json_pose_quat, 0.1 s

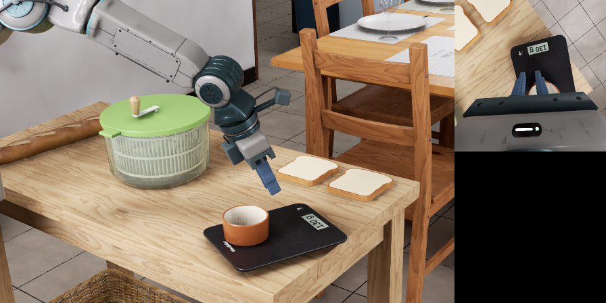R 642 468 98, 20 32 -93, 83 -55 -1, 20. Camera 1407 -513 689, -61 69 -39, 76 64 -6
{"arm": {"position": [0.642, 0.468, 0.098], "rotation": [0.094, -0.865, -0.463, -0.168], "gripper": 0.020}}

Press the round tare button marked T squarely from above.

{"arm": {"position": [0.651, 0.516, 0.091], "rotation": [0.085, -0.875, -0.448, -0.161], "gripper": 0.000}}
